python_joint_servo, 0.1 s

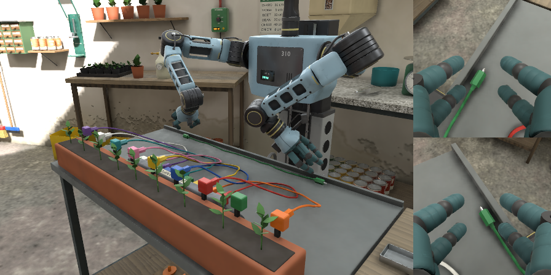R joints 107 40 -132 116 -83 106 99, 317 -314 76, -38 -67 -64, -87 49 0, 36, tips 19 -26 131, 19 26 131, -19 26 131, -19 -26 131. L joints 107 30 -132 113 -75 102 104, 313 269 73, -39 66 -64, 87 50 -1, 36, tips 19 26 131, 19 -26 131, -19 -27 131, -19 27 131. Torso joints 651. Base. Camera 1146 689 478, -65 -68 -34, -72 70 -3
right.servo_j([1.866, 0.700, -2.306, 2.020, -1.444, 1.856, 1.734])
right.gripper.move(0.036)
right.move_thumb(0.019, -0.026, 0.131)
right.move_index(0.019, 0.026, 0.131)
right.move_middle(-0.019, 0.026, 0.131)
right.move_ring(-0.019, -0.026, 0.131)
left.servo_j([1.874, 0.532, -2.310, 1.980, -1.309, 1.782, 1.808])
left.gripper.move(0.036)
left.move_thumb(0.019, 0.026, 0.131)
left.move_index(0.019, -0.026, 0.131)
left.move_middle(-0.019, -0.027, 0.131)
left.move_ring(-0.019, 0.027, 0.131)
torso.move(0.651)
base.move(0.000, 0.000, 0.000)

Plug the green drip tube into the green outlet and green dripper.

right.servo_j([1.858, 0.706, -2.314, 2.019, -1.457, 1.844, 1.730])
right.move_index(0.019, 0.026, 0.132)
right.move_middle(-0.019, 0.027, 0.131)
left.servo_j([1.865, 0.533, -2.317, 1.979, -1.320, 1.774, 1.808])
left.move_ring(-0.019, 0.026, 0.131)
